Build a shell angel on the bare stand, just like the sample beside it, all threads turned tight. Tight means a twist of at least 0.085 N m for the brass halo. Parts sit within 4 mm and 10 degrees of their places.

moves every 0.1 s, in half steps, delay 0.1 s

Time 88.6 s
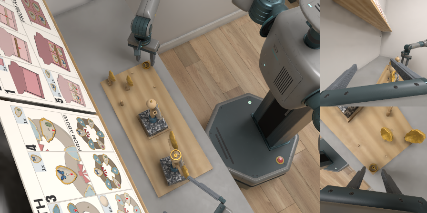C567 R482836453500600500407500538060e516749529 L513777293421507561558477578128e648796253

R503534499
R503546499
R501546498
R501540498
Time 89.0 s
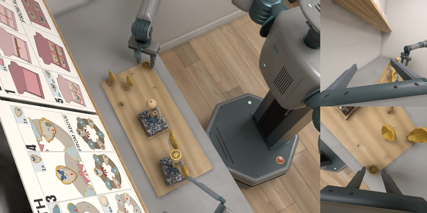C567 R482841453500600500407500538060e516750528 L513777293421507561558477578128e648796253

R502532501
R502520501499500502500
hold
R502504501
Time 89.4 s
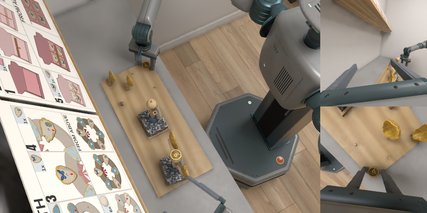C567 R482846453500600500407500538060e515753527 L513777293421507561558477578128e648796253

hold
hold
R502498501500500500460
R502498501500500500460
